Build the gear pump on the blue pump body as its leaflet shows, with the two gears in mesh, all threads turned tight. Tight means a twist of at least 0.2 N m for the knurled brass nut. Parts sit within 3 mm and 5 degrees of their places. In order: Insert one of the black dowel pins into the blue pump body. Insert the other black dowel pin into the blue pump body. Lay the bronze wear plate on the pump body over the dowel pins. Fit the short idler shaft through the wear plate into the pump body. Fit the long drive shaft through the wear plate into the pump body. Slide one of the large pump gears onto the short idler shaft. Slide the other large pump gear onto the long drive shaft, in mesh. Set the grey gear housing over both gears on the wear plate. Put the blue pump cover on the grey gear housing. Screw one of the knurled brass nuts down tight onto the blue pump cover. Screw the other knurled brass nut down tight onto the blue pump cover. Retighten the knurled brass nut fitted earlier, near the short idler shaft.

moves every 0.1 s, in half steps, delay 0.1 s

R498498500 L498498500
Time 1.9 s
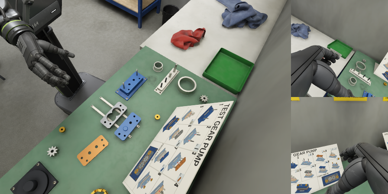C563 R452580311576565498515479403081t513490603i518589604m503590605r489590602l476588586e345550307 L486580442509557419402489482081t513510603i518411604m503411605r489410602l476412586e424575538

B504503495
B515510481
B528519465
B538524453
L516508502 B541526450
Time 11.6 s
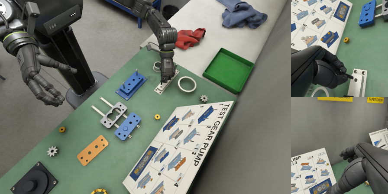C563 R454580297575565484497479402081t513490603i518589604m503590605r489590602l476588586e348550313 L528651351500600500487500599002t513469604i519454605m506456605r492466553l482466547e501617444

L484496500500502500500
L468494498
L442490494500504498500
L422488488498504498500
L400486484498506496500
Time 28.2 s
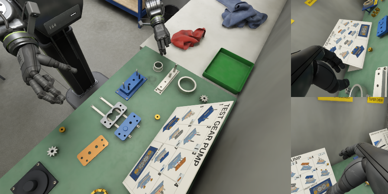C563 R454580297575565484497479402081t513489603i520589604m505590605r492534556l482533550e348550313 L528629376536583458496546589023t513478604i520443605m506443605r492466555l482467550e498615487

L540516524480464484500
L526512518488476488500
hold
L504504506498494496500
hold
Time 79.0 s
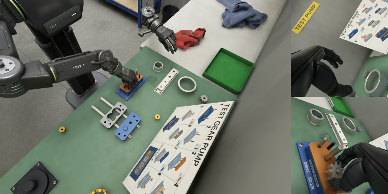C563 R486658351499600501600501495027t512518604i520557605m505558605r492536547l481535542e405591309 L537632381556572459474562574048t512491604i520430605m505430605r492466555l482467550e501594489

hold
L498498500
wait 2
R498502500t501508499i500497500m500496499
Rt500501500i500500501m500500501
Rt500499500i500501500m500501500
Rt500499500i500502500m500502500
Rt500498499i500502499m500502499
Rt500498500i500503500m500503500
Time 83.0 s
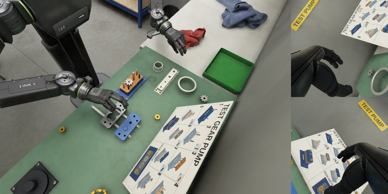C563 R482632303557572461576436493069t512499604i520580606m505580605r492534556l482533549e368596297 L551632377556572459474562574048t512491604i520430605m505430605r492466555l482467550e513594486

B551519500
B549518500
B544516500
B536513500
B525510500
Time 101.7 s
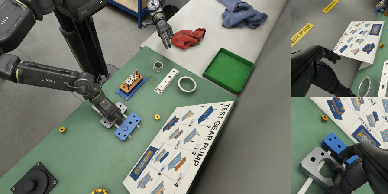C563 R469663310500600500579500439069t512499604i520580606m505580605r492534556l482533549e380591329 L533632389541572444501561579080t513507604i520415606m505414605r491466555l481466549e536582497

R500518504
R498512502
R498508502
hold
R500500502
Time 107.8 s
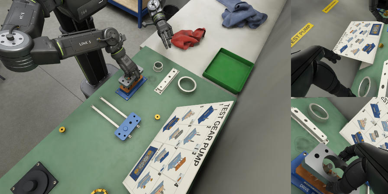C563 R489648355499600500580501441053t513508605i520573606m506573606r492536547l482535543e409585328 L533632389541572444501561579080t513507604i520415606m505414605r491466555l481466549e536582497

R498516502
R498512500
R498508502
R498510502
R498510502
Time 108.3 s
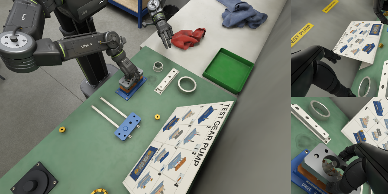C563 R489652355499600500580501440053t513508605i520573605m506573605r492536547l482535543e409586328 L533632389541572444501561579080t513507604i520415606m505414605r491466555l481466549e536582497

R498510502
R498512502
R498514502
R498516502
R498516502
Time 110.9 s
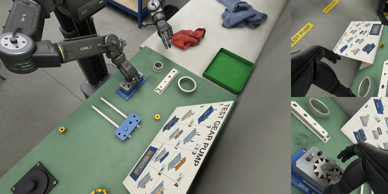C563 R489652352499600500580501441067t513500605i520579605m505579606r492534554l482532549e407586328 L533632389541572444501561579080t513507604i520415606m505414605r491466555l481466549e536582497

R492460382500502500500r500499501e446482498
R492478372e450492498
R492492368500502498500e466498500
R490504366
R490516368
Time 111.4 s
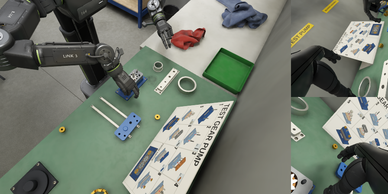C563 R488644328499600500580501440068t513499605i520580605m505580606r492534555l482532550e396583327 L533632389541572444501561579080t513507604i520415606m505414605r491466555l481466549e536582497

R490526370
R492536382
R492544398498502498500
R494546424
R496542452
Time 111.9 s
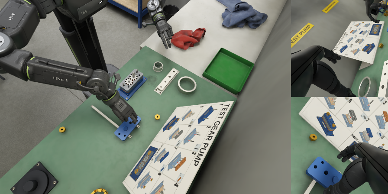C563 R486650301499600501580501440068t513499605i520580605m505580606r492533555l482532550e396586327 L533632389541572444501561579080t513507604i520415606m505414605r491466555l481466549e536582497

R498532476
hold
hold
hold
hold
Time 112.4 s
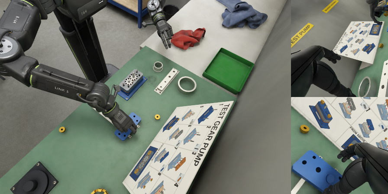C563 R486657294500600500579500439068t513499605i520580605m505580606r492533555l482532550e398589327 L533632389541572444501561579080t513507604i520415606m505414605r491466555l481466549e536582497

R500508508
R502516514
R504528516
R504532514e518508500
R502536510
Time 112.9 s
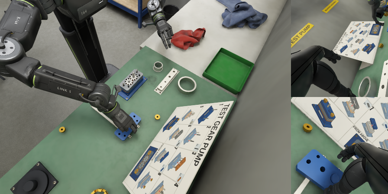C563 R486660296500600500579500439068t513499605i520580605m505580606r492533555l482532550e398590327 L533632389541572444501561579080t513507604i520415606m505414605r491466555l481466549e536582497

R500534506
R498530504
R498522502
R498514502
R498508502
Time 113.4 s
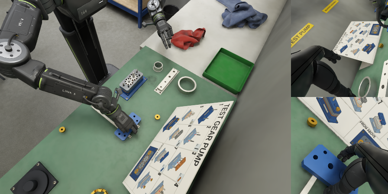C563 R487667297500600500579500439068t513499605i520580605m505580606r492533555l482532550e400592327 L533632389541572444501561579080t513507604i520415606m505414605r491466555l481466549e536582497

hold
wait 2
Rt500504500i500496500m500495500
hold
Rt500504500i500496500m500495500
Rt500504500i500496500m500495500
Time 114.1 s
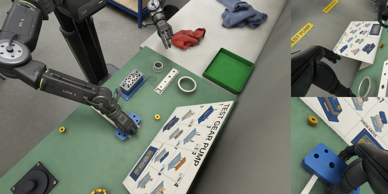C563 R487667297500600500579500439062t513502605i520576605m505576606r492533555l482532550e401593327 L533632389541572444501561579080t513507604i520415606m505414605r491466555l481466549e536582497

Rt500504500i500496500m500495500
Rt500504500i500495500m500500499
R498500502t500501500i500501500m500501500
Rt500508500i499497500m500495499r500500499
Rt500516499i499492500m500490499r500500498l501501498
Rt501523497i499487499m500487498r500500497
R500496502l501500498
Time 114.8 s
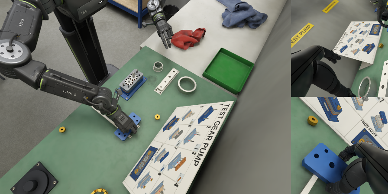C563 R487668297500600500579500439054t513507605i520573605m505573605r492534554l482533549e401593327 L533632389541572444501561579080t513507604i520415606m505414605r491466555l481466549e536582497

R498494502t501523497i499487499m500487498r500500498l500500498
R498488502r500500498
R498482502r500500498l500500498
R498474504
R500468504m499488498r500500498l500501498
R500464504 L498498504
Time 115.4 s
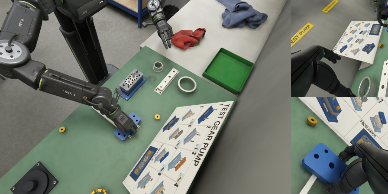C563 R486666296500600500579500439053t513507605i520572605m506572605r492533551l482533546e400592327 L533632389541572444501561579080t513507604i520415606m505414605r491466555l481466549e536582497

R500460504
R500464504r500501498l500501499
hold
hold
hold
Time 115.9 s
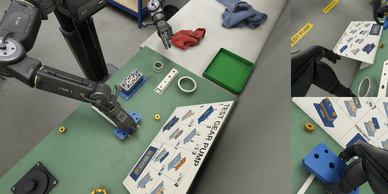C563 R487660297500600500579500439053t513507605i520572605m505572605r492534548l482535544e399590327 L533632389541572444501561579080t513507604i520415606m505414605r491466555l481466549e536582497

R498492502r499501499l500500499
hold
R498492506
R500486516
R500480532
R502470552
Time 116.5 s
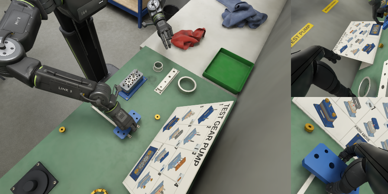C563 R487660297500600500579500439053t513507605i520572605m505572605r491535547l482535543e398590327 L533632389541572444501561579080t513507604i520415606m505414605r491466555l481466549e536582497

R502462572e496484500
R504454592e496480500
R504448608e496480500
R504446616500500502500e504478502
R504446618e514476502
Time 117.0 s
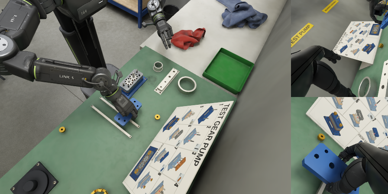C563 R487653312500600500579500439053t513507605i520572605m505572605r491535547l482535543e396587327 L533632389541572444501561579080t513507604i520415606m505414605r491466555l481466549e536582497

R504450618
R504450620500498502500t500524496r500501500
R504454622
R504460620
R504470610
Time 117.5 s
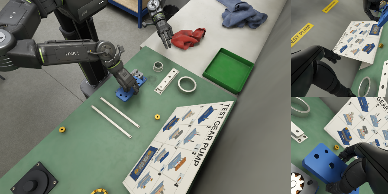C563 R488644336499600499579500439053t513507605i520572605m505572605r491536547l482535543e399583328 L533632389541572444501561579080t513507604i520415606m505414605r491466555l481466549e536582497

R504482594
R502496568e540494504
R500506544500500500500e534498506
R498508522e518502502
Re510502502
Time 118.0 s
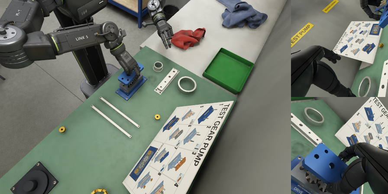C563 R489641354499600499580500439053t512507605i520572605m505572605r491536547l482535543e408581328 L533632389541572444501561579080t513507604i520415606m505414605r491466555l481466549e536582497

R498498504500498500500
hold
hold
hold
R498500502498502500500
R496506502
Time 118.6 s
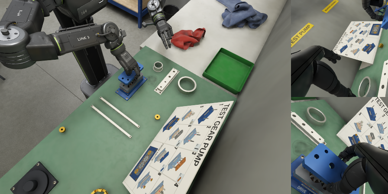C563 R489642355499600499580500440053t512507605i520572605m505572605r491536547l482535543e408581329 L533632389541572444501561579080t513507604i520415606m505414605r491466555l481466549e536582497

R496508502
R498506502500502500500
R498506502
R498508504
R498512504
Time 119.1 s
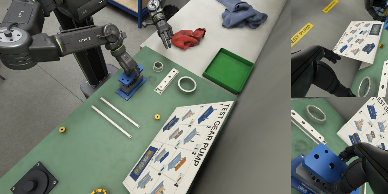C563 R489645355499600499579500439053t512507605i520572605m505572605r491536547l482535543e409582329 L533632389541572444501561579080t513507604i520415606m505414605r491466555l481466549e536582497

R498518502
R498516502
R498514502
R498514502
R498514502
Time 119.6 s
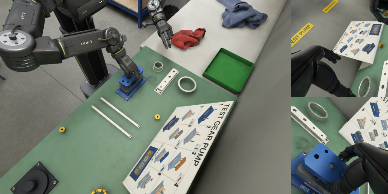C563 R489649355499600499579500439053t512507605i520572605m505572606r491536547l482535543e410585328 L533632389541572444501561579080t513507604i520415606m505414605r491466555l481466549e536582497

R498514502
R498512502
R498510500e506502502
R498508502e504500500
R498506502e506500502
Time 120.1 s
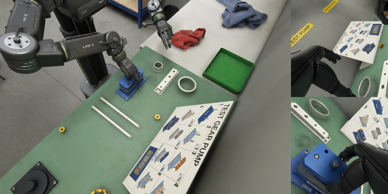C563 R489653355499600499579500439053t512507605i520572605m505572605r491536547l482535543e411587329 L533632389541572444501561579080t513507604i520415606m505414605r491466555l481466549e536582497

R498504502
hold
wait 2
R498500502t501518498i500491500m500491498
Rt500506500i500497500m500497500
Rt500499500i500501500m500501500
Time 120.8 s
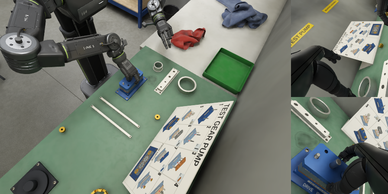C563 R489655355499600499579500439053t512507605i520572605m505572605r491536547l482535543e411587329 L533632389541572444501561579080t513507604i520415606m505414605r491466555l481466549e536582497

Rt500499500i500501500m500501500
Rt500499500i500502500m500502500
Rt500498500i500502500m500502500
Rt500494500i500505500m500505500r500499501l500500501
Rt500495500i500504500m500504500r500498503
Rr500499505l500499503
Rl501497504
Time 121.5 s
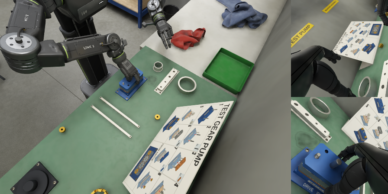C563 R489655355499600499579500439066t512500605i520579605m505579606r491534549l481535544e411587329 L533632389541572444501561579080t513507604i520415606m505414605r491466555l481466549e536582497

R498494502r500500502l501499505
R500478500t501501500r500500502
R504458494500498500500t501502500i500497500m500498500r500499504l500500503
R514438478500492500500t500508500i500492500m500492500
R528428456500486500500t500511500i500488500m500488500r500500502
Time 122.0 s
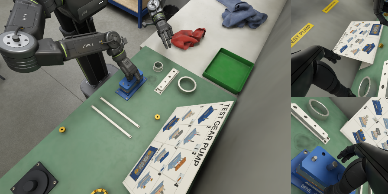C563 R490651354499600499579500439064t513501605i520577605m505578606r492534555l482533550e411586329 L533632389541572444501561579080t513507604i520415606m505414605r491466555l481466549e536582497

R544442430500478500500t500511500i500489500m500488500e486470500
R560464408500472498500t500502500i500499500m500499499e494482500
R568490394500468498500t500509499i499496500m500496499r500500498l501500499e512496502
R570512390500466498500t500503500i500497500m500497500r500500499l501500500e528508504
R570530390500466498500t500499500i500499500m500499500r500500501
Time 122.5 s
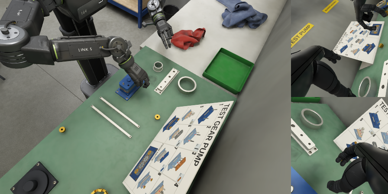C563 R501643338498600499589501454039t513514604i520566606m505566605r492534555l482533550e409581329 L533632389541572444501561579080t513507604i520415606m505414605r491466555l481466549e536582497

R568542392500468496500t500507499i500495499m500496499r500501500l500500499
R568550396500468496500t500501500i500499500m500499500r500500501l500501500
R564558400500470496500
R558560410500472498500l500500501
R548558426498478498500
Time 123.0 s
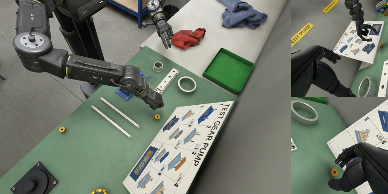C563 R515652316499600501597501477035t513516604i520563605m505563605r492534556l482533550e420588331 L533632389541572444501561579080t513507604i520415606m505414605r491466555l481466549e536582497

R532552448498484498500
R520544468498490496500
R508528486
hold
R498504500
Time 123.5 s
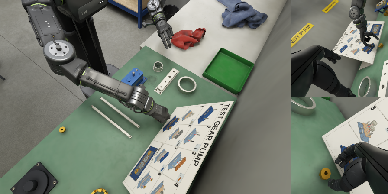C563 R522661306500600500599500487036t513515605i520563605m505563605r492534556l482533550e432600336 L533632389541572444501561579080t513507604i520415606m505414605r491466555l481466549e536582497

hold
R498500502
hold
R498502506
R496508510
R496516514
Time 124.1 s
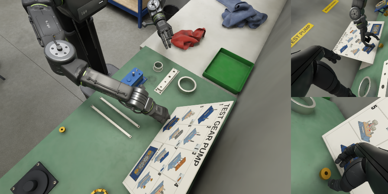C563 R522662306500600500599500487036t513515605i520563605m505563605r492534556l482533550e432600337 L533632389541572444501561579080t513507604i520415606m505414605r491466555l481466549e536582497

R496522516500500502500
R496526514
R496526508
R496524504
R498518502
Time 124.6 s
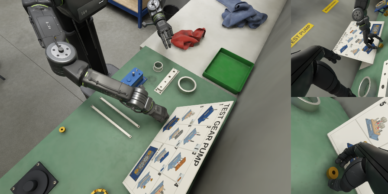C563 R521667308499600500599501487036t513515605i520563605m505563605r492534556l482533550e432602337 L533632389541572444501561579080t513507604i520415606m505414605r491466555l481466549e536582497

R498514502
R498508502
hold
hold
Rt500503500i500497500m500497500
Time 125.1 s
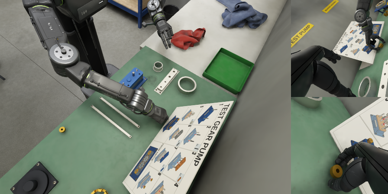C563 R521670308499600500599501487036t513515605i520563605m505563605r492534556l482533550e433604338 L533632389541572444501561579080t513507604i520415606m505414605r491466555l481466549e536582497

Rt500505500i500495500m500495500
Rt500505500i500495500m500495500
Rt500505500i500494500m500495500
Rt500504500i500494500m500495500
Rt500504500i500494500m500495500
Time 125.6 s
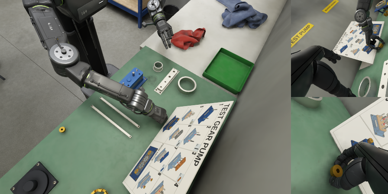C563 R521670308499600500599501487023t513521605i520556606m505557605r492534556l482533550e433605338 L533632389541572444501561579080t513507604i520415606m505414605r491466555l481466549e536582497

Rt500499500i500499500m500495500
Rm500495500
Rt500506499i499496499m500499499r500500499
Rt501513497i499493498m500498498r500500498l500500498
Rt501512497r500500497l501500498
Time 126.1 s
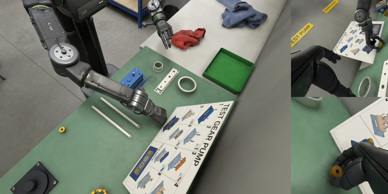C563 R522670308499600500599501487020t512521605i520553606m505553605r492534556l482533550e433604338 L533632389541572444501561579080t513507604i520415606m505414605r491466555l481466549e536582497

R498496502t501511497m500497498l501500498
R498492502t501511497i499493498m500496498r500500498l501500498
R498486502r500500498
R496480502t502512497i499492498r500500498l500500498
R496476502r500500498l500500498e502484496
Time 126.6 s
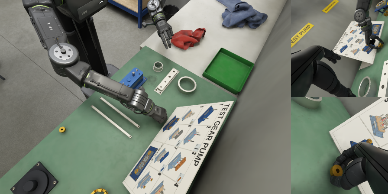C563 R522669308499600500599501487019t512523604i520554606m505553605r492534552l483533547e433604338 L533632389541572444501561579080t513507604i520415606m505414605r491466555l481466549e536582497

R496472502m500495499r500500498
R498470504r500500498l500500498
R498468502t502513497r500500498
Rr500501498l500501499
R498486502i499491497l500501499
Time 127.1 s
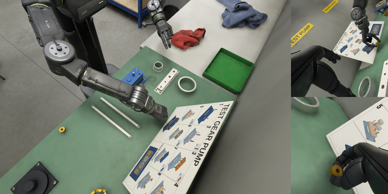C563 R521663308499600500599501487018t512523604i520554606m505553605r492533549l482533544e431600336 L533632389541572444501561579080t513507604i520415606m505414605r491466555l481466549e536582497

Rt502514496
Ri498491497r500501499l500501499
hold
Rt502515496m499495498
R492494508500496500500r499501499
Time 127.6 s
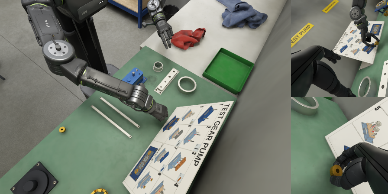C563 R521662308499600500599501487018t512523604i520553606m505553605r492535547l482535543e431599336 L533632389541572444501561579080t513507604i520415606m505414605r491466555l481466549e536582497

R480490518500492500500t503515496
R464482532500484498500i499490497m500494498
R446474548500474498500
R428464562500466500500e422476468
R414458576502460500500e410472470
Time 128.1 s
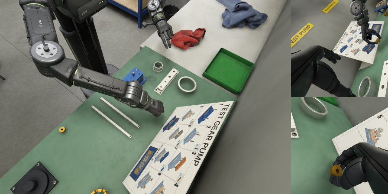C563 R515660314500600499600500497018t513523604i521553606m505552605r491536547l482535543e424598333 L533632389541572444501561579080t513507604i520415606m505414605r491466555l481466549e536582497

R406456584502456500500e402474476
R402454588502452500500e402482482
R400454590502450500500e408484488
R400456590502450502500e412488494
R406460586502454502500e422490498
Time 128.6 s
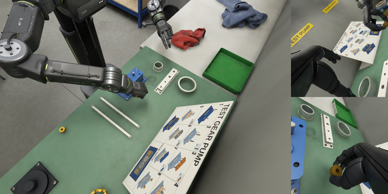C563 R496651331501600499596499529018t513523605i521553606m505552605r491536547l482535543e403592328 L533632389541572444501561579080t513507604i520415606m505414605r491466555l481466549e536582497

R416468576502460502500e436490500
R432480562502468502500
R450490544502476502500
R470496528502484502500t501516496m500496498r500501500
R484498516
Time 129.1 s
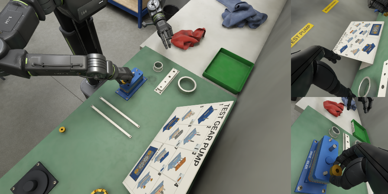C563 R481646344501600499586500552018t513523605i521553606m505552605r491536547l482535543e389590328 L532632389541572444501561579080t513507604i520415606m505414605r491466555l481466549e536582497

hold
hold
hold
hold
R500506500
R500512500502500500500
